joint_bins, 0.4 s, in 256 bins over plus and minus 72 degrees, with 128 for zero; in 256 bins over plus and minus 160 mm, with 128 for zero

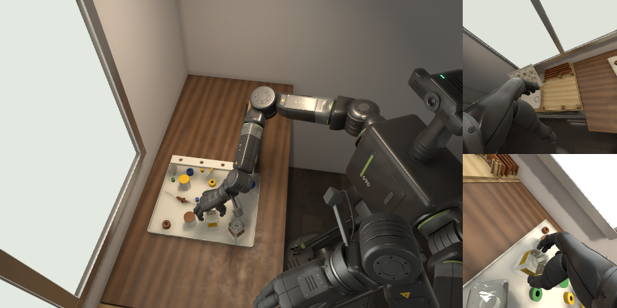R joints 81 41 -104 97 41 -62 84, 540 -195 87, 0 0 -100, 99 -16 0, 60, tips 15 9 124, 23 84 125, 6 85 125, -10 41 66, -21 39 60. L joints 110 39 -55 87 74 -113 40, 480 236 560, 0 0 -100, -100 0 0, 96, tips 15 12 123, 21 -106 124, 4 -106 125, -13 -107 122, -28 -104 102. Torso joints 351. Base. Camera 618 339 1154, -17 -59 -79, -96 28 0

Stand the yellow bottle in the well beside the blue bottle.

127 128 128 127 128 129 127 121 128 132 128 128 123 128 128 123 128 128 128 128 128 128 128 128 128 128 128 128 128 128 255 128 128 128 128 128 128 128 128 128 128 128 128 128 128 128 128 128 128 128
